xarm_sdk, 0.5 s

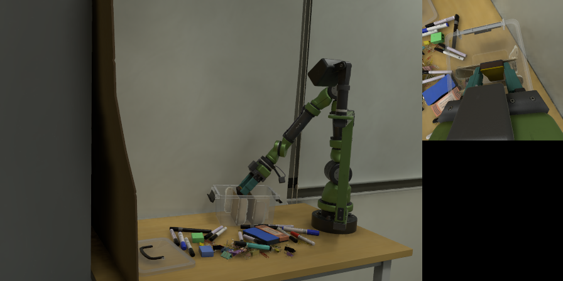R 348 73 122, 58 30 -76, 45 -89 -1, 49. Camera -82 1739 545, 32 -94 -13, -94 -33 4
arm.set_servo_cartesian([348.2, 72.7, 122.1, -179.6, -40.7, 26.6])
arm.set_gripper_position(447)

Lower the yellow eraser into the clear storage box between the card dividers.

arm.set_servo_cartesian([348.2, 72.7, 122.2, -179.6, -40.6, 26.6])
arm.set_gripper_position(691)
